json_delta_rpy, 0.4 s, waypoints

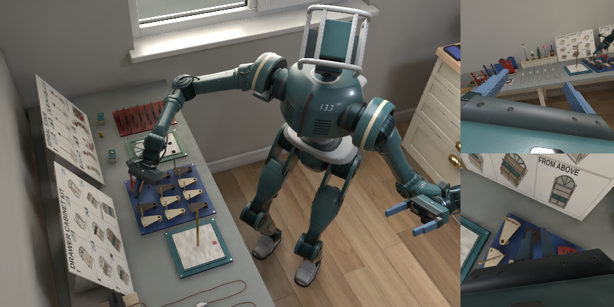R 601 -380 69, 58 5 -82, 8 -100 0, 15. L 319 435 287, 86 -51 -7, -49 -77 -41, 110. Base. Camera 1294 454 1411, -58 -38 -73, -58 82 4

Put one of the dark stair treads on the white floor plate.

{"right": {"position": {"x": 0.1, "y": 0.4, "z": -0.1}, "rotation": {"roll": -0.1, "pitch": -0.2, "yaw": 0.5}, "grip": 0.00}, "left": {"position": {"x": 0.0, "y": 0.0, "z": 0.1}}, "base": {"forward": 0.0, "left": -0.2, "turn_left": 0.0}}
